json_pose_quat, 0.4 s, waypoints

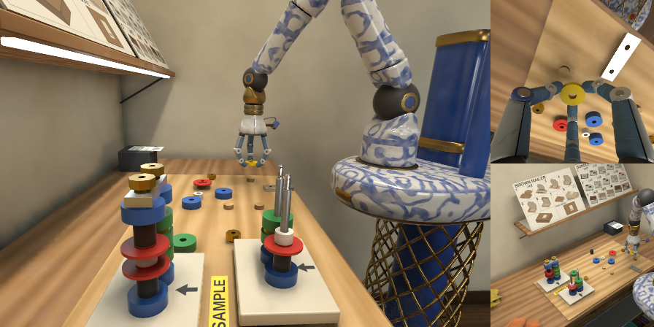R 377 -225 80, 1 -1 -100, 28 96 -1, 34, tips 0 -25 146, 22 13 145, -21 13 145. Base. Camera 713 600 300, -35 -91 -25, -94 35 4
{"arm": {"position": [0.377, -0.225, 0.080], "rotation": [0.003, 0.144, 0.990, -0.003], "gripper": 0.034, "thumb": [0.000, -0.025, 0.146], "index": [0.022, 0.013, 0.145], "middle": [-0.021, 0.013, 0.145]}, "base": [0.000, 0.000, 0.000]}

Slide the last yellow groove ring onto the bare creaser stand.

{"arm": {"position": [0.417, -0.091, 0.138], "rotation": [0.001, 0.143, 0.990, -0.002], "gripper": 0.020, "thumb": [0.000, -0.016, 0.142], "index": [0.010, 0.006, 0.140], "middle": [-0.010, 0.005, 0.140]}}
